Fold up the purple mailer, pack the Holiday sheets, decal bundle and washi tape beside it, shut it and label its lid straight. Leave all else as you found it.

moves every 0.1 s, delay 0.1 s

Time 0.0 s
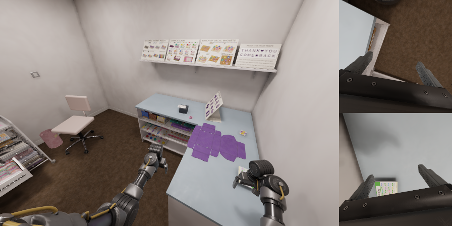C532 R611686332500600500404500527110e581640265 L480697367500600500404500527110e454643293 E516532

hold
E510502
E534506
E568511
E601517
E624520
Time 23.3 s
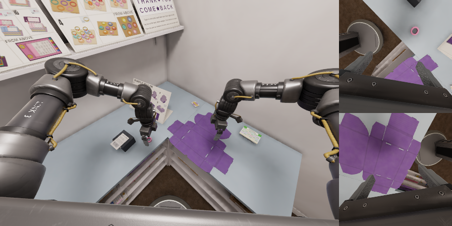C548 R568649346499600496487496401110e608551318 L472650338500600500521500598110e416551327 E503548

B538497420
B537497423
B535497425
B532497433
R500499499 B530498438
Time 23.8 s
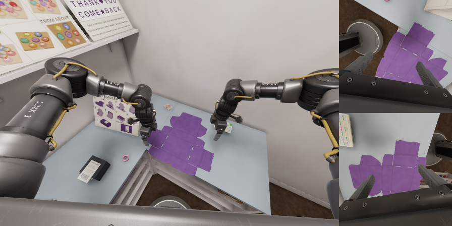C548 R568649346499600496487496401110e609551317 L472650338500600500521500598110e417551328 E503548

B527498445
B524498450
R498499499 L498500499 B520498456
B517499464
R499499499 B514499471
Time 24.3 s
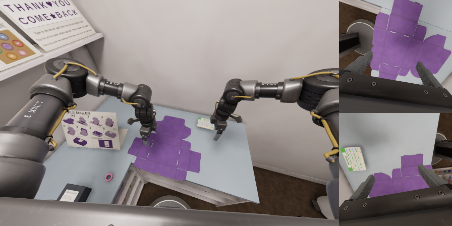C548 R568649346499600496487496401110e610551317 L472650338500600500521500598110e418551330 E503548

B510499478
B506499485
R498499500500499500500 L498499498
L498499498
hold
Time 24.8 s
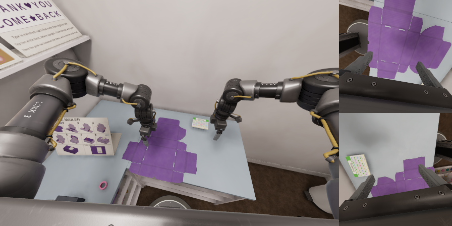C548 R567649346499600496488496401110e611551317 L472650337500600500521500598110e419551332 E503548

R500500499
hold
hold
hold
hold
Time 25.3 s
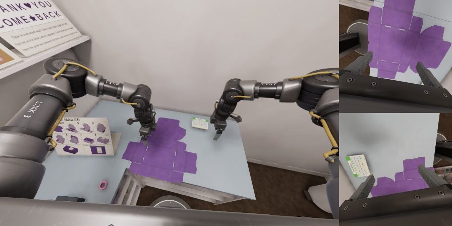C548 R567649347499600496488496401110e611551317 L472650338500600500521500598110e419551332 E503548

hold
B500500500
R500503500e500503500 L500503500e500503500
R500509500e500508500 L500508500e500508500
R500515500e500515500 L500515500e500515500
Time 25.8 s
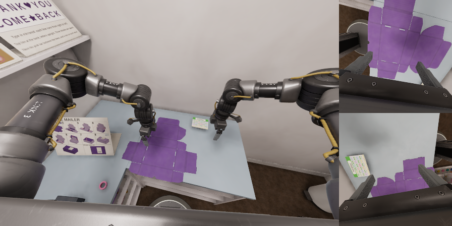C548 R567649347499600496488496401110e611550317 L472650338500600500521500598110e419551333 E503548

R500520500e500520500 L500520500e500520500
R500524500e500524500 L500525500e500525500
R500529500e500528500 L500530500e501529500
R500528500e500528500 L500528500e500528500
R500525500e500525500 L500524500e500524500
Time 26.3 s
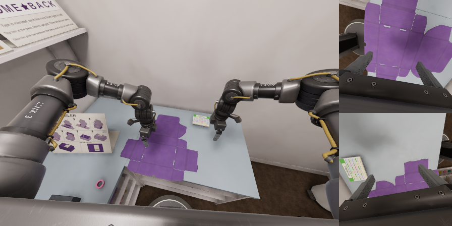C548 R567650347499600496488496401110e611550317 L472652338500600500521500598110e419551333 E503548

R500522500e500522500 L500521500e500522500
R500522499e500522500 L500522500e500522500
R500522499e500522500 L500522500e500522500
R500521500e500521500 L500521500e500521500
R500522500e500522500 L500522500e500522500
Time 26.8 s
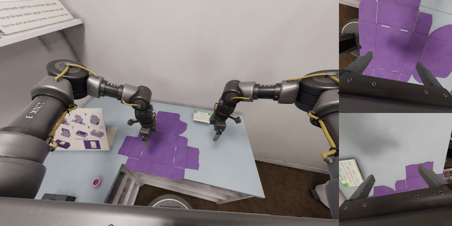C548 R567651347499600496488496401110e611551317 L472652338500600500521500598110e419552333 E503548

R500522500e500523500 L500522500e499522499
R500522500e500523500 L500522499e499523500
R500522500e500522500 L500522500e500522500
R500523499e500523500 L500523500e500522500
R500523500e500523500 L500523500e500523500
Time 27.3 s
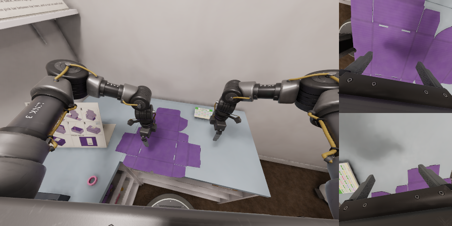C548 R567650347499600496488496401110e611551317 L472652338500600500521500598110e419551333 E503548

R500520500e501521500 L500520500e499521499
R500517500e501519499 L500517500e499518500
R500510500e501511499 L500510500e498512501
Re500505500 L500504499e499505500
R500500500
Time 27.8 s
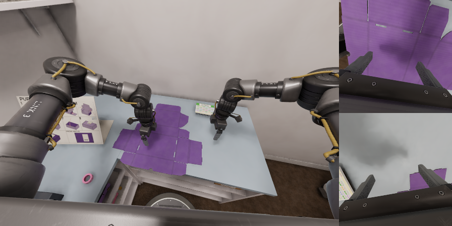C548 R567648346499600496488496401110e611550317 L472649338500600500521500598110e419551332 E503548

hold
hold
R496500500500500500460 L499504499500500500466
R474497502500499500460 L495519496500499500500
R450494504500498500460 L492534492500498500500
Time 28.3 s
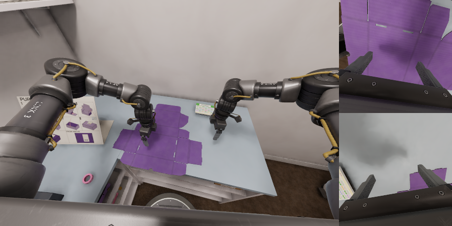C548 R566648347499600496488496401100e610551317 L472651337500600500521500598108e419551332 E503548

R436494506500498499460 L490536492500497500500
R438500506500499499460e448502519 L492529494
R456523504500499500462e458516513 L496520496
R478543501e473531507 L500513498
R495537500e487526503 L502510500
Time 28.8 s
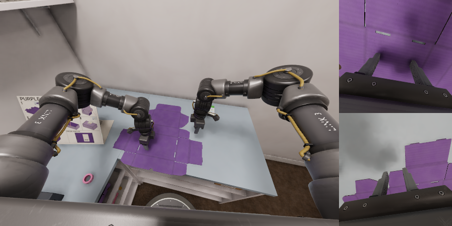C548 R540652349500600496491496401028e589553326 L469665334500600500518500598076e418562332 E503548

L502509501
L501509499
R500501500
hold
hold
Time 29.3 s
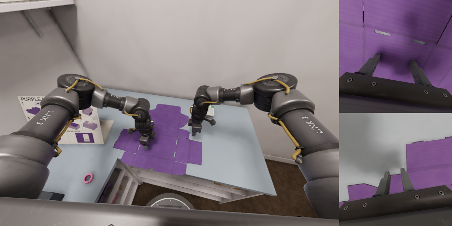C548 R539659349500600496491496401026e586560327 L468667335499600500518500598076e418564332 E503548

hold
hold
R500500502
hold
hold
hold
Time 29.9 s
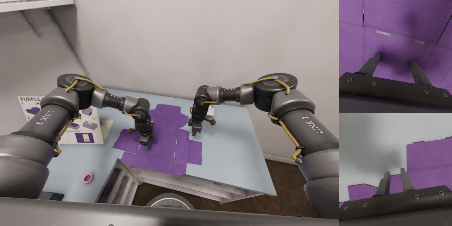C548 R539659349500600496491496401026e585560327 L468667335499600500518500598076e418564332 E503548

R499511503 L501512499
R498520503 L501514499
R498522503 L501515499
R498516504
R496510504
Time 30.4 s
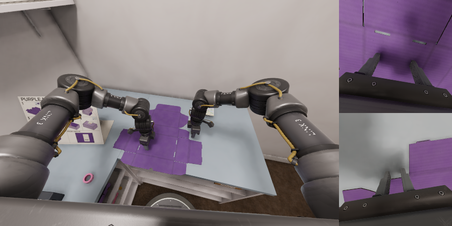C548 R538666350500600496491496401026e583564327 L468667335499600500518500598076e418564333 E503548

R494504503499500500500
R492502503
R492502503500500500500
R493501503503500500500
R496501502507500500500
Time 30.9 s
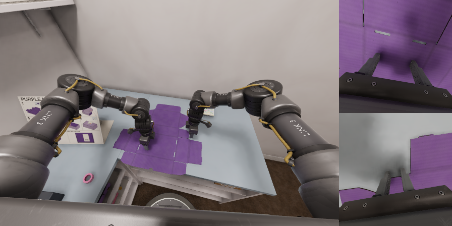C548 R536667351501600497490497401026e580566328 L468667335499600500518500598076e418564333 E503548

R496500502509499500500
R496498502509499500500
R496498502509499500500
R496499502509499500500
R496499502508499501500
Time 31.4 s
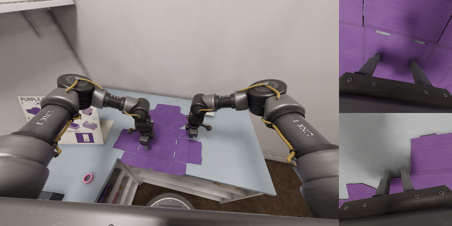C548 R536666351503599512490513401026e582565327 L468667335499600500518500598076e417564333 E503548

R495499502507500501500
R494499502505504501500
R494499501503508500500
R494498501501510501500
R495496501500509501500
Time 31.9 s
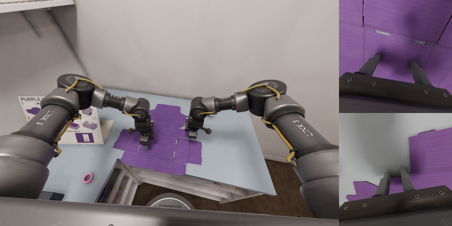C548 R535665351505597522483522404026e583566327 L468667335499600500518500598076e417564333 E503548

R495492502499506502500e498493501
R493488502498502502500e497488502
R491486503497501503500
R489486504497500504500
R487486505496499508500
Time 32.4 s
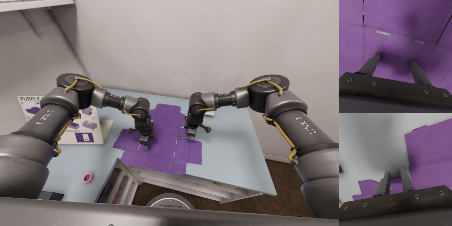C548 R534659351505598519476519405026e581562328 L468666335499600500518500598076e417564333 E503548

R484488505494498512500
R482493505492497514500
R479496506492496515500
R475498507495495515500
R471498508497495515500
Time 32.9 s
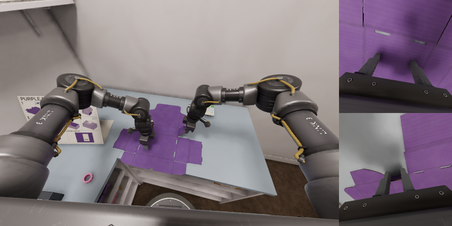C548 R526654352484598507479504402026e587560327 L468666335499600500518500598076e418564333 E503548

R470499508499497514500
R470502508501499513500
R471507508502500509500
R473512507e482512502
R475517507500500500500e474510503
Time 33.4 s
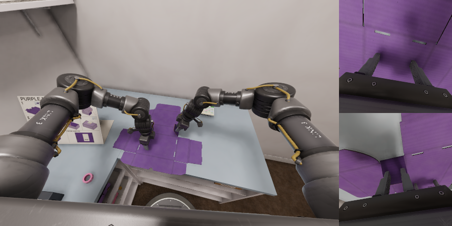C548 R511655355464593506482500402026e588567326 L468666335499600500518500598076e417564333 E503548

R480521505499500497500e471509503
R488522504499500496500e475510502
R493518503499500496500e480507501
R497511503
R500502500500500498500
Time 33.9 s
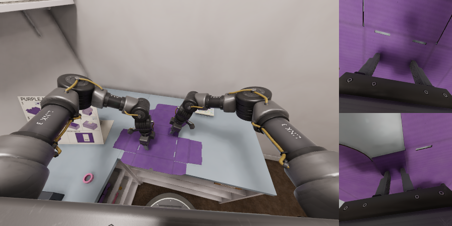C548 R504664357469595505482500402026e575572327 L468667335499600500518500598076e418564333 E503548

R502487489499500495500
R504474476498499491500
R506474462497499491500
R509486451497498492500e503484502
R516496447497498493500
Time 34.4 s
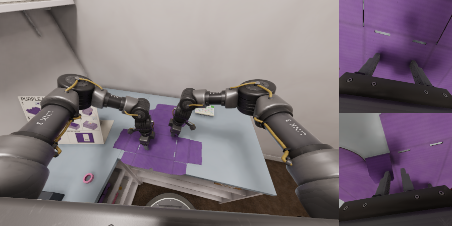C548 R506656344479598503483500401026e574566328 L468667335499600500518500598076e418564333 E503548

R521502448497497493500
R526505450497497494500
R528507451497497494500
R529508452497498493500
R529508451497498493500e502505499
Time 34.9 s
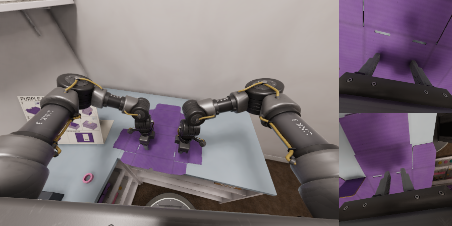C548 R517656318490600499488498401026e579565328 L468666335499600500518500598076e418564333 E503548

R529508451497498493500e499504500
R528507455497497494500e493494502
R518505472498498496500e490493502
R507501491e496494502
hold
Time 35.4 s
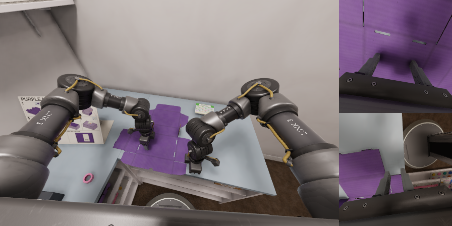C548 R529659297499600497491496401026e577565328 L468667335499600500518500598076e418564333 E503548

hold
hold
R500501502
R500502502
hold
R500502503
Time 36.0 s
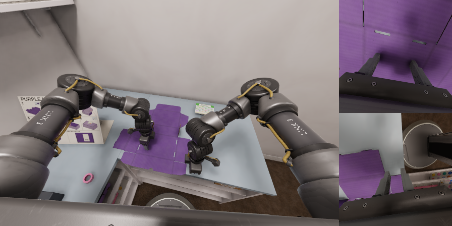C548 R529659297500600496491496401026e577565328 L468667335499600500518500598076e418564333 E503548

hold
R500501502
hold
R499506501
R498515502
R497520501
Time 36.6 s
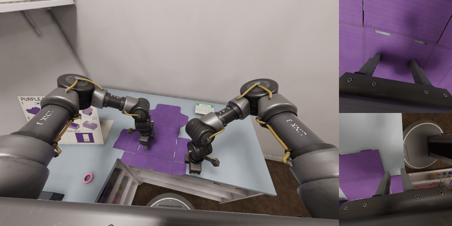C548 R529661297500600496491496401026e577565328 L468667335499600500518500598076e418564333 E503548

R497518501
R497512502
R495506503
R493502503
R491502503
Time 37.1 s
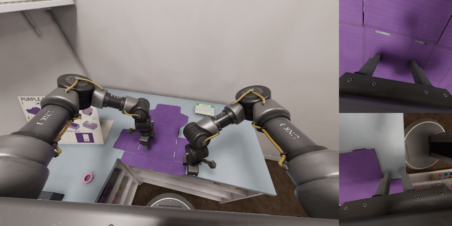C548 R527667298500600496490496401026e575572327 L468667335499600500518500598076e418564333 E503548

R492502503501500500500
R495501503505500500500
R496500503508500500500
R496499503509500500500
R496498502509499500500e477496501
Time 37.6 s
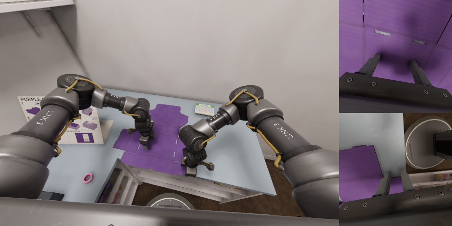C548 R526667298502600504490504401026e570572328 L468667335499600500518500598076e417564333 E503548

R495498502510499501500e472493501
R495498502509499501500e470491500
R495499502508499500500e470492500
R495499502506502500500e474494499
R494499502504506501500e480495499
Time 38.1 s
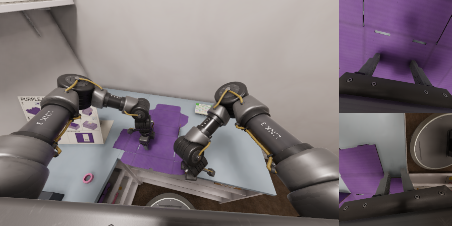C548 R526666298503598519490520402026e556569328 L468667335499600500518500598076e417564333 E503548

R494498502502509501500e486498498
R495497502501510501500e490497499
R495494502500508502500e496494500
R494490502498504502500e502488502
R492487503497501503500
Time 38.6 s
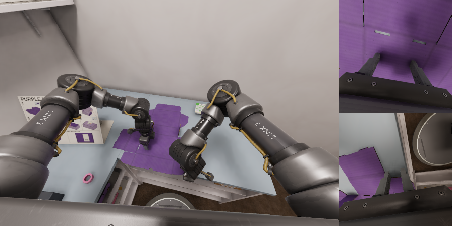C548 R525664298506597521477522405026e549566327 L468667335499600500518500598076e417564333 E503548

R490485503497501504500
R488486504497500506500
R486487504495499510500
R483490505493498513500
R481493506492497515500
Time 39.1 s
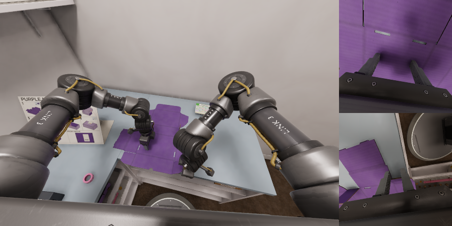C548 R521657298497599514476513404026e556560329 L468667335499600500518500598076e418564333 E503548

R478496507493495515500e551517498
R474498508496495516500
R470499509498496515500
R469500509500498514500
R469503508501500511500
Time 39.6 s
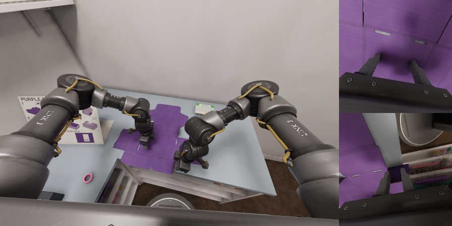C548 R508654301471596505482500402026e577567328 L468667335499600500518500598076e418564333 E503548

R471509507501501507500
R474514506501500503500
R479519505500500499500
R484521504499500496500
R490519504499500495500
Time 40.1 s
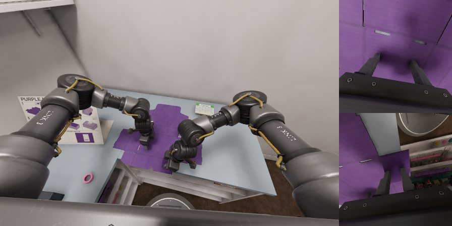C548 R495660303465594506482500402026e574576326 L468667335499600500518500598076e418564333 E503548

R495514503499500496500
hold
R501495507499500498500
R504480516499500495500e490471506
R505475530499500493500
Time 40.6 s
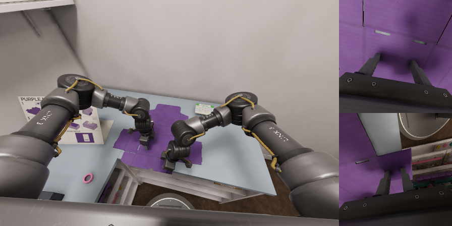C548 R494663305471596505482500402026e567578326 L468667335499600500518500598076e418564333 E503548

R505484541
R504500543498500494540 L495504502500500499460
R503512536497500490540 L485485505499501500460e484484498
R499519525497500485540 L473472515499502500460e475472496
R497520517498500484534 L466471527499503500500
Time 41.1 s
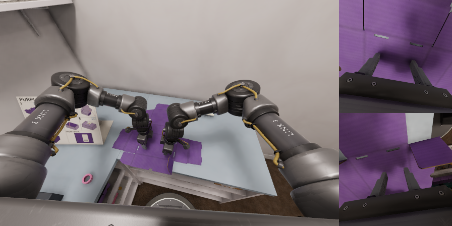C548 R495660321485599501482499402049e562567327 L464663335499600499519501598069e414562330 E503548

R498517509499500487500 L463483535499503500464
R500514505499500493500 L463491542499503500500
R501512502 L465495545499502501500
R502511501 L465497546499502501500
R501510499 L467502542499502500500
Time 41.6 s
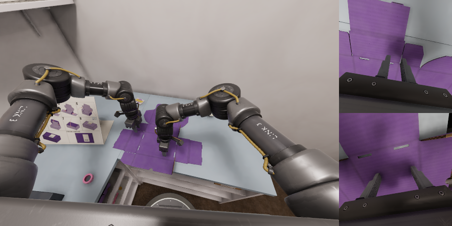C548 R495667326500600500482500402075e549569326 L446656356499600497524503597026e404554329 E503548

L471513536499502500500
L479517526
L491511513500501501500
hold
hold
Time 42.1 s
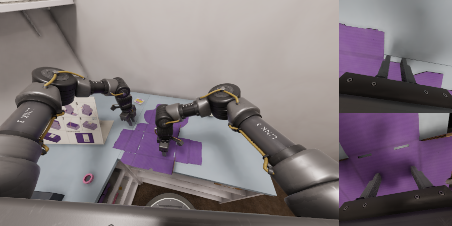C548 R495667326500600500482500402075e549569326 L436660369499600496527504596026e406557329 E503548

hold
L500501502
R501511499 L500502502
R501513499 L501510501
R501515499 L502519501e506511501
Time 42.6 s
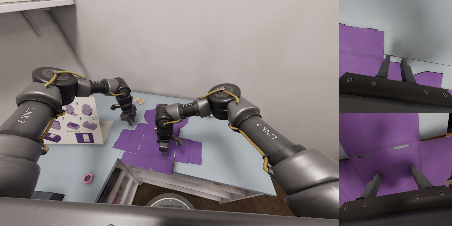C548 R495667326500600500482500402075e549569326 L436660369499600496526504596026e406557330 E503548

L502521502e508512502
L503516503500500499500e505508501
L504510502
L506505500
L507501500
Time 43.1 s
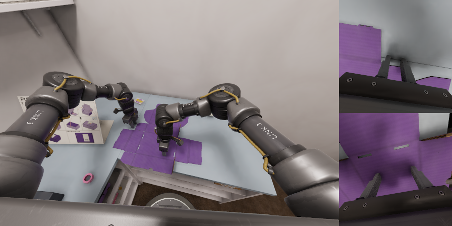C548 R495666327500600500482500402075e549569326 L437667369499600496526504596026e409562331 E503548

L507502500
L505501501503500499500
L504500501506501498500
L504499501508501497500
L504499501509501496500
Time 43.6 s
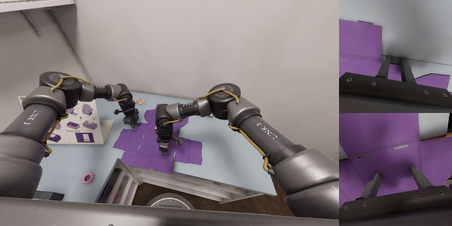C548 R495666327500600500482500402075e549569326 L439667369500600503527498596026e407561330 E503548

L504499501509501496500
L504499501508501496500
L505499501507501496500
L505499501507500497500
L505499501505496497500
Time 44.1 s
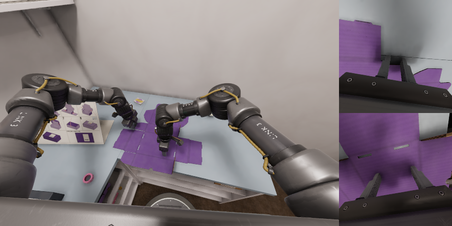C548 R495666327500600500482500402075e549569326 L439666369504598518526482595026e398561327 E503548

L506500500502493498500
L505499500501491498500
L505497500500491499500
L505492500499494499500
L507488500497497499500
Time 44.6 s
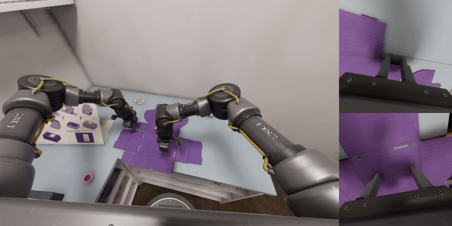C548 R495666327500600500482500402075e549569326 L439664368502597523513477597026e396561326 E503548

L509486500496499498500
L511486500495500496500
L513487500493501494500
L515489499490502492500
L518493499488504490500e506495503
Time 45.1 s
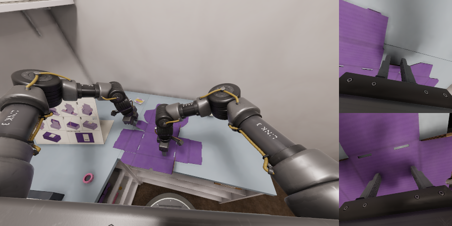C548 R495666327500600500482500402075e549569326 L443657368506599515512485598026e396557326 E503548

L521495499488505489500
L525497498490505488500
L529498496491504487500
L530500496494503486500
L530502496496501488500
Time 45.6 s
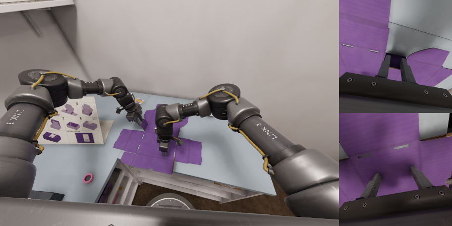C548 R495667327500600500482500402075e548569326 L455654365527596496518499598026e400557328 E503548

L529507496498500491500
L528512496
L524519497500500500500
L519522499500500503500
L512521500501500504500
